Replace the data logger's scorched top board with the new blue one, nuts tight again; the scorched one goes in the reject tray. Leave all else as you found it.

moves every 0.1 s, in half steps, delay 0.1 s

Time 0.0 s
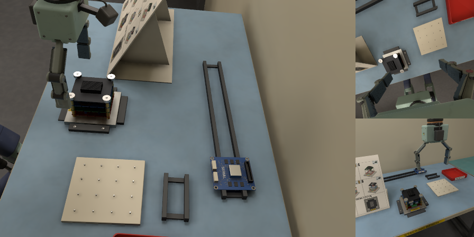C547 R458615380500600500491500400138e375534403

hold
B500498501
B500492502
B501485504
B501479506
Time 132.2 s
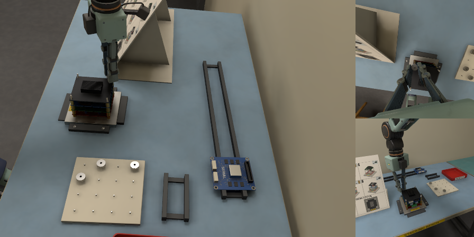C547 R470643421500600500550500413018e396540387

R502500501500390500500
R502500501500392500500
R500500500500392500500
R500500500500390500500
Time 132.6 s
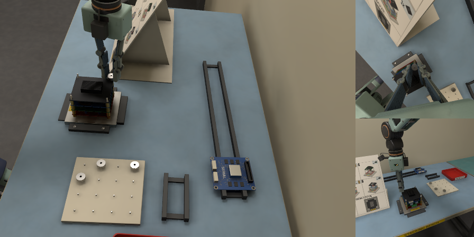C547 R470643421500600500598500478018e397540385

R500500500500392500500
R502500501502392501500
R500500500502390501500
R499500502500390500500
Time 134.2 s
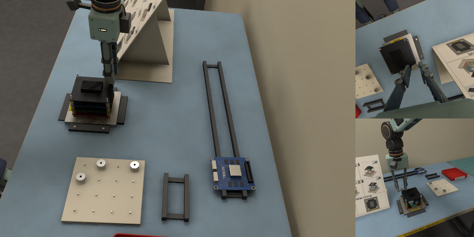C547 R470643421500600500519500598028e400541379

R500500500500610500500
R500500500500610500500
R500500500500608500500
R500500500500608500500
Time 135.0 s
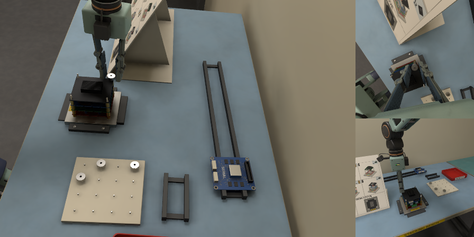C547 R470643421500600500596500472028e397540385

R500500500500606500500
R500500500500608500500
R500500500500608500500
R499500502500610500500
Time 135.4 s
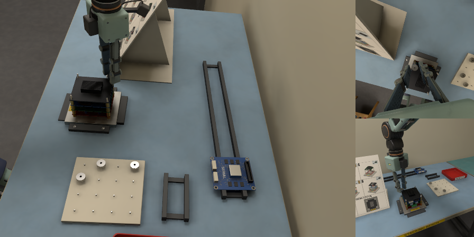C547 R470643421500600500544500410028e396540388

R500500500500610500500
R500500500500608500500
R500500500500610500500
R500500500500608500500
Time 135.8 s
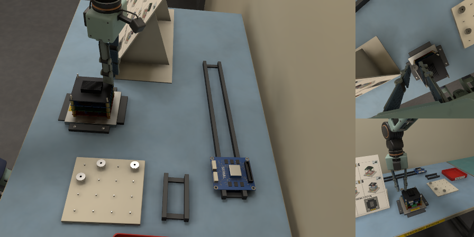C547 R470643421500600500463500407028e395540390

R500500500500610500500
R500500500500608500500
R500500500500606500500
R500500500500610500500
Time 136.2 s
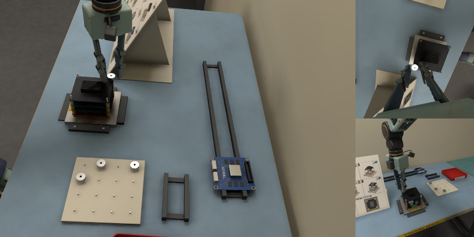C547 R470643421500600500407500464028e394540393

R500500500500610500500
R500500500500610500500
R500500500500606500500
R498500499498594499500
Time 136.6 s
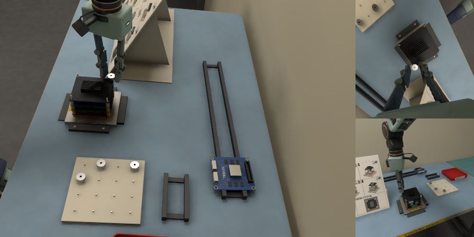C547 R470643421500600501411500545028e393540395

R500500500498568499484
R500500500500514500500
R500500500500454500500
R500500500500416500500
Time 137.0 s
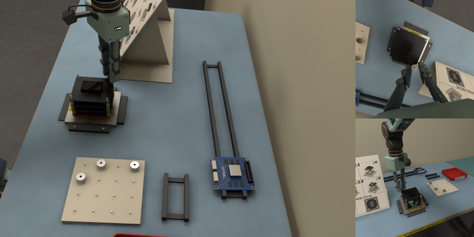C547 R470643421500600500439500579019e392540397

R500500500500398500500
R500500500500390500493
R500500500500390500504
R500500500499390502500
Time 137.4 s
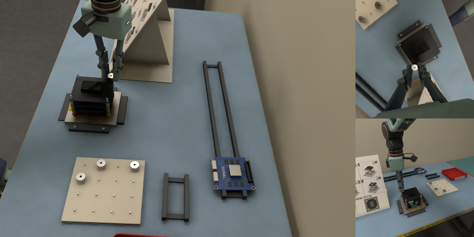C547 R470643421500600500402500520018e393540394

R500500500499390502500
R500500500500392500500
R500500500502392501500
R500500500502392501500
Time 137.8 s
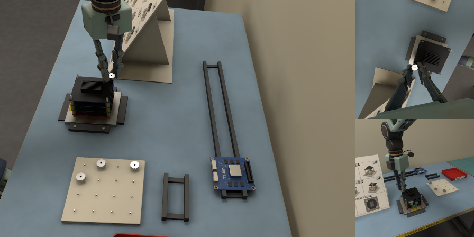C547 R470643421500600500420500440018e394540392

R500500500500390500500
R500500500500390500500
R500500500500390500500
R502500501500392500500
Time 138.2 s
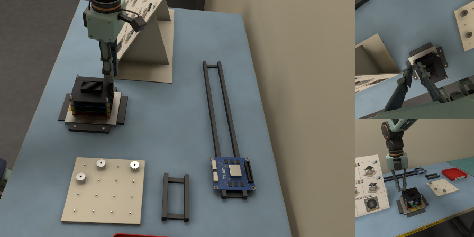C547 R470643421500600500490500401018e395540389

R502500501500392500500
R502500501500390500500
R502500501500392500500
R502500501500392500500
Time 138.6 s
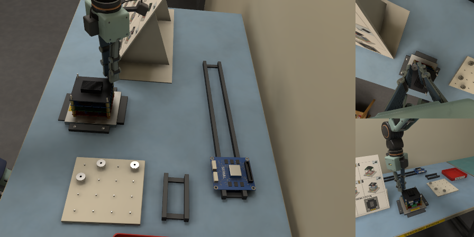C547 R470643421500600500567500425018e396540387

R502500501500392500500
R502500501500388500500
R502500501500392500500
R500500503500392500500
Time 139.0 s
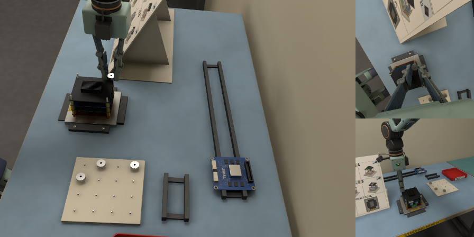C547 R470643421500600500600500499018e397541384

R500500503500390500500
R499500502502390501500
R500500500502390501500
R499500502500392500500
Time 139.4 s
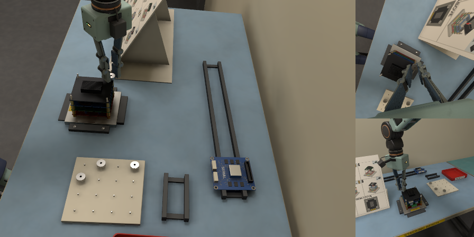C547 R470643421500600500568500573018e399541381

R499500502500392500500
R499500502500406500500
R500500500500428500500
R500500500500458500500
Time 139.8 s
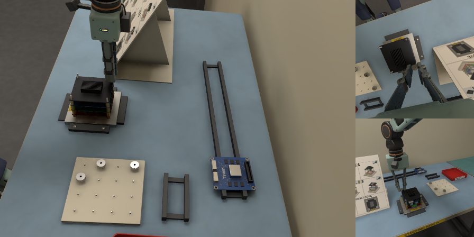C547 R470643421500600500497500600018e400542378

R500500500500486500500
hold
hold
R500500500500530500510
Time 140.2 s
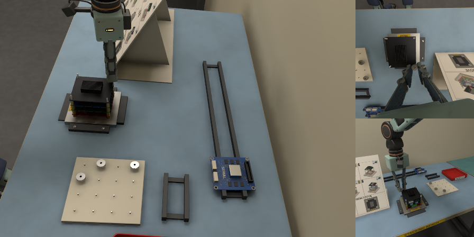C547 R470643421500600500478500598018e401542377

R500500500500562500500
R500500500500588500500
R500500500500602500500
R500500500500608500500
